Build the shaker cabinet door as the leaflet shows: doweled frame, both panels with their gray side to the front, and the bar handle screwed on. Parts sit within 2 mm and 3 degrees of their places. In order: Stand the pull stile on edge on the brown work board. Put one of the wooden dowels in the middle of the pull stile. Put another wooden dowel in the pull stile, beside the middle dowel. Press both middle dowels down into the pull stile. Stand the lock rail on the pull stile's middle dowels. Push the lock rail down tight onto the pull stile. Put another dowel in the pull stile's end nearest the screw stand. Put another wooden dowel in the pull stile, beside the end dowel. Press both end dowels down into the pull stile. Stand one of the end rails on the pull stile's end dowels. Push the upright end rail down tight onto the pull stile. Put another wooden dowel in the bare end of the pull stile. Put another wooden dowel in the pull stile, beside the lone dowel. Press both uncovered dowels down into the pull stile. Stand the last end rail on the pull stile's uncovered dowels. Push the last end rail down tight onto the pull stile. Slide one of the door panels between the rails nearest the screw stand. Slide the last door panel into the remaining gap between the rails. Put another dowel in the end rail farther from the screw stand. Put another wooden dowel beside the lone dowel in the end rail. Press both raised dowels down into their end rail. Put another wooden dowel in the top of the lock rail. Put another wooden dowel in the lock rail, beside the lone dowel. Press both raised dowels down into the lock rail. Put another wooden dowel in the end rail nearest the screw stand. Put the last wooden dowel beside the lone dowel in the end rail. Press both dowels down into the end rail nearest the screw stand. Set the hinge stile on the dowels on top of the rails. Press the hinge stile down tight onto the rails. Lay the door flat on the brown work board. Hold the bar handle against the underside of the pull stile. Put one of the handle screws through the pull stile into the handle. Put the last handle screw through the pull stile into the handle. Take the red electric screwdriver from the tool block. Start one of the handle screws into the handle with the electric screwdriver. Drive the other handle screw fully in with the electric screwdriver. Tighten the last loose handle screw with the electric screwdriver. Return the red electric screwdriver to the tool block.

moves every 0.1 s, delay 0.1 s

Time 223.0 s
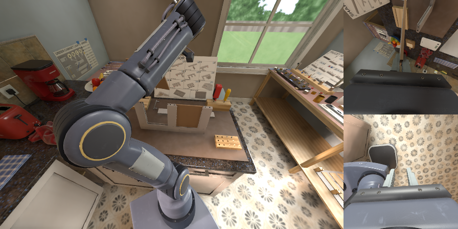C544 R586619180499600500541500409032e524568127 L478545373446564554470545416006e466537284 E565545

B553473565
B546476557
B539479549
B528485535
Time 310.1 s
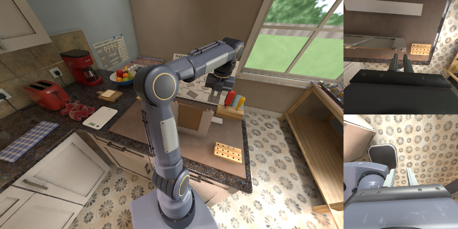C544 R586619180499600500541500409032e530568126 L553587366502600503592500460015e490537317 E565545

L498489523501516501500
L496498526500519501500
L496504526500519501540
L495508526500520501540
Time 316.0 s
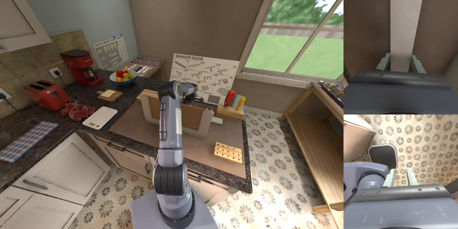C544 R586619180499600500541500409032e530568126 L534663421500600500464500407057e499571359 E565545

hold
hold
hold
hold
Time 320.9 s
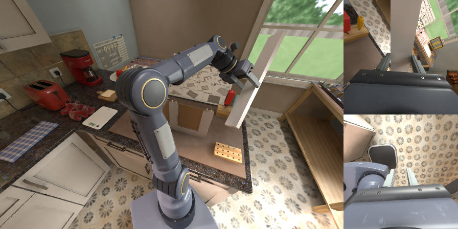C544 R586619180499600500541500409032e530568126 L585564359581558491533442426057e484535307 E565545

B494506510
L498499500 B484516525
B472527541
B463536554
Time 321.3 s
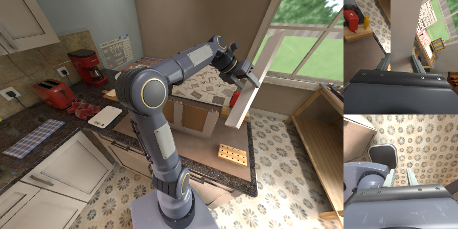C544 R585620180499600500541501409032e528568126 L584564359580559491533443425057e485535307 E565545

B460538558
B461537558
B468531549
B476523537
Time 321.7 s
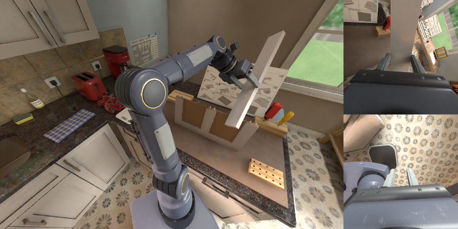C544 R586619180499600500541500409032e530568124 L584564359581558491533442426057e488535306 E565545

B488512519
B495509512
B495519521
B489534537
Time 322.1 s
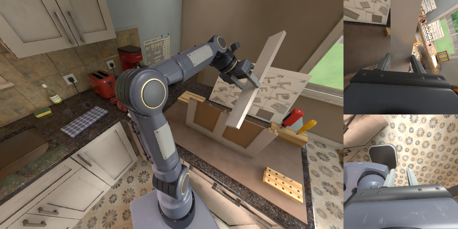C544 R585620180499600500541501409032e529568126 L584564358581558491533443425057e484535307 E565545

B484547551
B482552558
B483552558
B485547553
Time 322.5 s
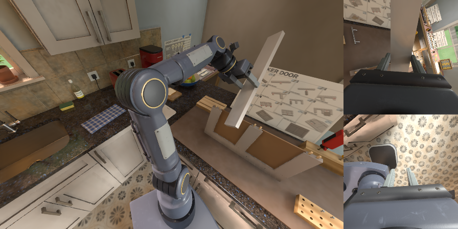C544 R585619180499600500541500409032e529567123 L584564359581558491533442426057e487535305 E565545

B489534539
B493519523
hold
hold
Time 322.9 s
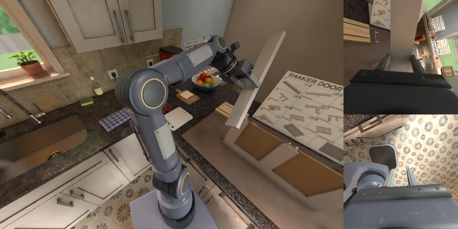C544 R586619179499600500541500409032e531567125 L585564358581558491533442426057e485535306 E565545

hold
hold
hold
hold
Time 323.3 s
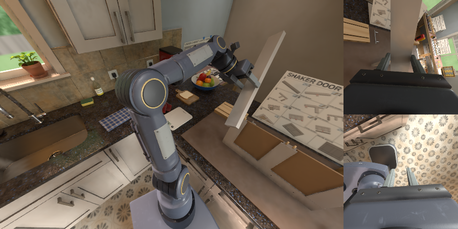C544 R585619180499600500541500409032e530568126 L584564359581558491533442425057e484535307 E565545

hold
E498500
E483500
E454500
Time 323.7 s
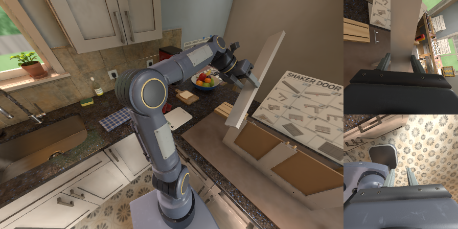C544 R586619180499600500541500409032e530568126 L584564359581558491534442426057e483535307 E565545

E419500
E389500
E371500
E370500
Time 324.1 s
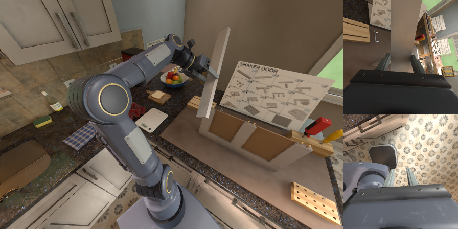C544 R598619212499600500569500427032e563568142 L538564380579558518556442441057e460535298 E546545

E385500
E414500
hold
hold
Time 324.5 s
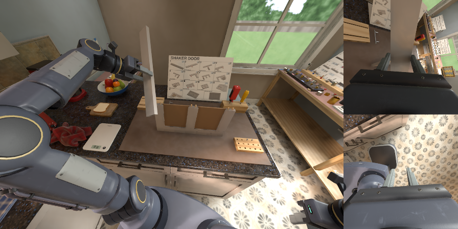C544 R597619258499600499594500466032e596568180 L467564381563558552577442472057e434535273 E519545

hold
hold
hold
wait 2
L505500499501498498500
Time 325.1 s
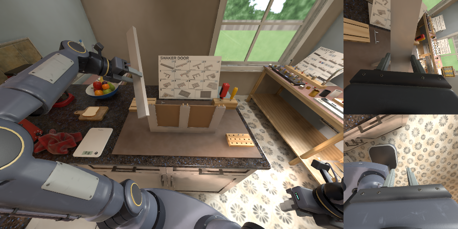C544 R595619262499600499596500471032e599568185 L460564379560558555578442476057e432535270 E516545

L511502499502496495500
L521504499502492492500
L529505498503489488500
L533504496503488487500
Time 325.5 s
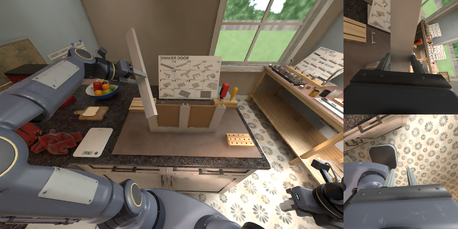C544 R595619262500600499596500471032e599567185 L466566380560552561575436482057e433534266 E516545

L533502494503487486500
L534499493503487486500
L533498492503488486500
L533497491503488487500
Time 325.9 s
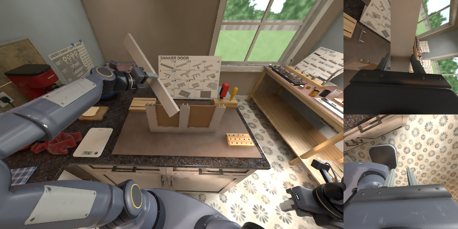C544 R595619263499600499596500471032e599567185 L481567377555537574562422493057e435535258 E516545

L533497491503488487500
L533498491503488486500
L533500493503487486500
L533502494503487487500
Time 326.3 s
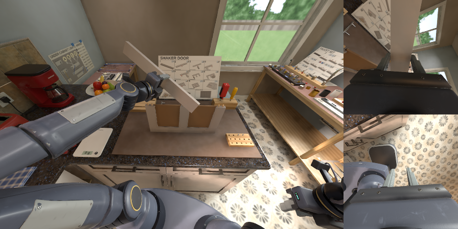C544 R595619263499600499596500471032e599568185 L494567374546524585546411500057e434535255 E516545

L535504495504488487500
L535507497504489487500
L535511499504488487500
L536516502504487487500
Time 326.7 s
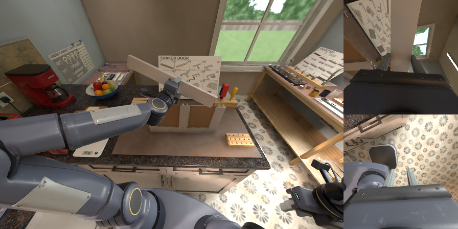C544 R595619263499600500596500471032e599568185 L509570372533512594527404503057e430536270 E516545

L536520504504487487500
L537526506504487487500
L535530507504487488500
L528531506504490491500
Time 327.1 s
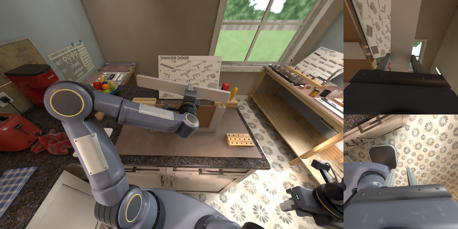C544 R595619262500600499596500471032e599568185 L525580373515504599508400503057e441544309 E516545

L518528504503493494500
L507522502
L501517500501499500500
L498510499
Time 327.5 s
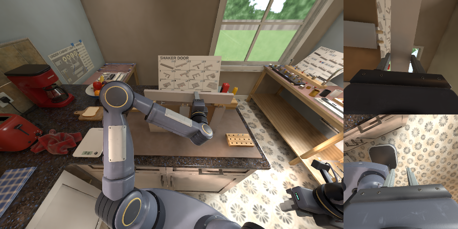C544 R595619262499600499596500471032e598568185 L532591375506500600500400500057e459553325 E516545

hold
L498499499500499500500
hold
hold
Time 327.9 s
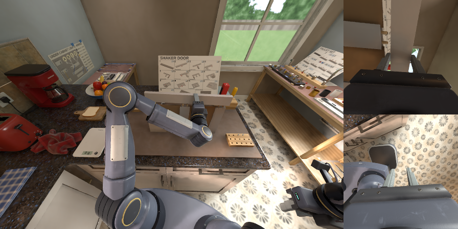C544 R595619262499600499596500471032e598568185 L532593375505500600499400500057e460555327 E516545

hold
hold
L497499499
L496499499
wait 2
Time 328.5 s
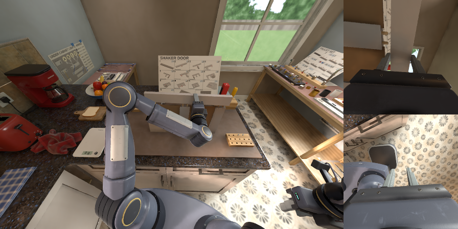C544 R595619262499600499596500471032e598568185 L531593375505500600499400500057e460555326 E516545

hold
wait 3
L498499499501498501500
L497500499501497501500
L497501500501497501500
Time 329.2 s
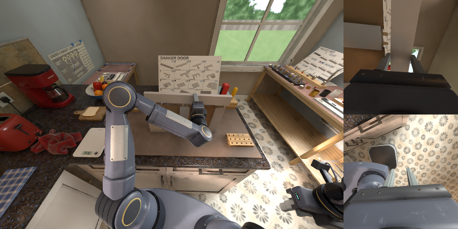C544 R595619262499600499596500471032e598568185 L531593375504500600500400500057e461555327 E516545

L496500500501497500500
L497499499501498500500
hold
hold
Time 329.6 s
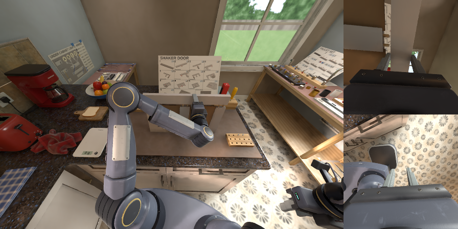C544 R595619262499600499596500471032e598568185 L530594375500500600500400500057e462555327 E516545

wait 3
L498501499
L498503499
L498504499
L499503499
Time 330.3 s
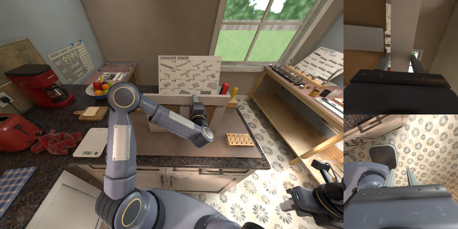C544 R595619262499600499596500471032e598568185 L530594375500500600500400500057e463556327 E516545

L499502499
hold
L499499499500500501500
hold
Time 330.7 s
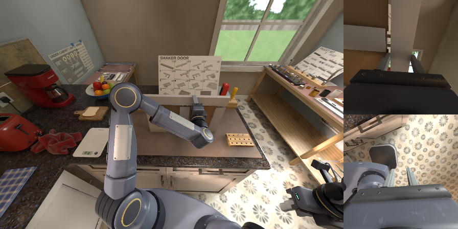C544 R595619262499600499596500471032e598568185 L530596375500499600500400499057e463556328 E516545

hold
hold
hold
hold
hold
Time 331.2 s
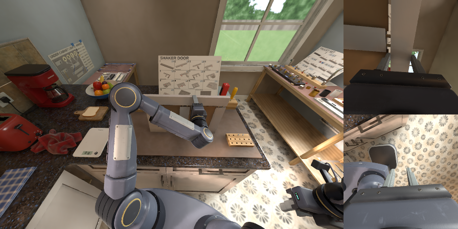C544 R595619262499600499596500471032e598568185 L530596375500500600500400500057e463556328 E516545

hold
L499501499
L499503499
L499505499
L499506499
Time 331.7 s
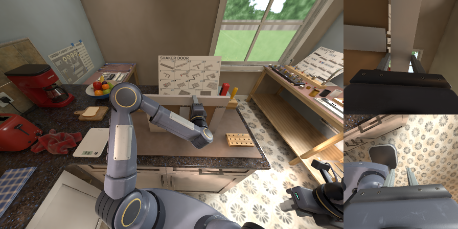C544 R595619263499600499596500471032e599568185 L530596375500499600500400499057e464556328 E516545

hold
hold
hold
hold
L499502501
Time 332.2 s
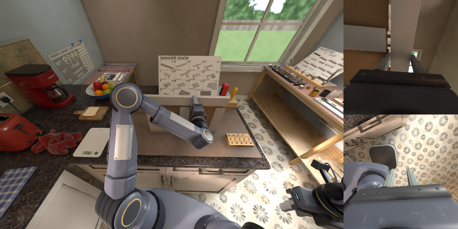C544 R595620263499600499596500471032e599568185 L530596375500498600500400498057e464557329 E516545

L499499501498500500515
L499498500
hold
hold
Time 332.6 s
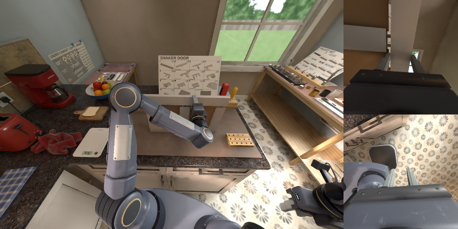C544 R595619262499600499596500471032e598568185 L530596375500500600500400500057e463556328 E516545

hold
L498499499
L498499498
L498499491
L499500482
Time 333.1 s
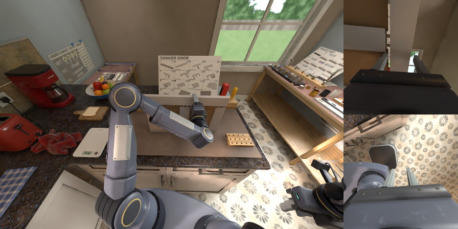C544 R595619262499600499596500471032e598568185 L530595375500500600500400500072e463556328 E516545

L500500471497500501500
L500499464494501502500e506487485
L501497466489502503500e497483481
R498499499500500500480 L501497474484503504500
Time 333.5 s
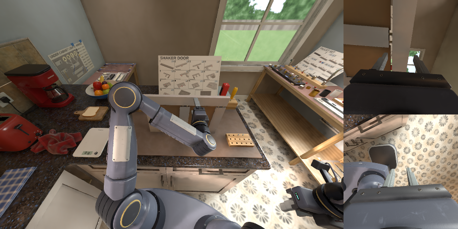C544 R595619262499600499596500471032e598567185 L530596365501504600502400504072e465553324 E516545

R493496501502502499500 L500495481482504505500
R486492503505504497500 L497493485482505506460
R475485506508506495500 L494491487483506507460
R465478509511508494500 L492488489483507508460
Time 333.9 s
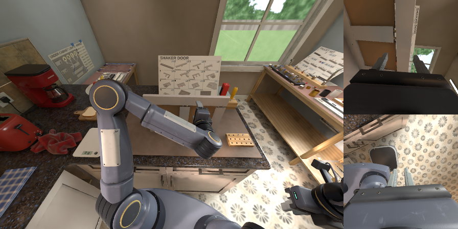C544 R593618263501600502595500468012e598568184 L530594356505527596510404527072e457547318 E516545

R458474514513509493500 L491486493483508508500
R457473517513509494500 L489485496485508508460
R455472521512507495500 L486484498486510509460
R455472523511506496500 L484483501486511510471e471496481
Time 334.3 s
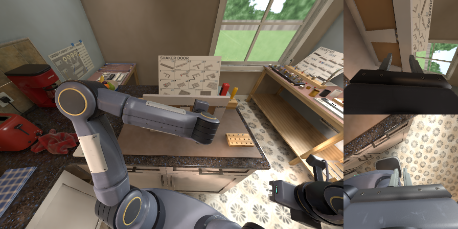C544 R578608269512598518590497456012e596565186 L527588353510550586525415546041e445543310 E516545

R456473526510504497500 L482482504487512510500e474498483
R457474528509503498500 L481482506488512510500
R458475530509501499500 L479482507490513510500
R459475532508501499500 L478482509490514510500
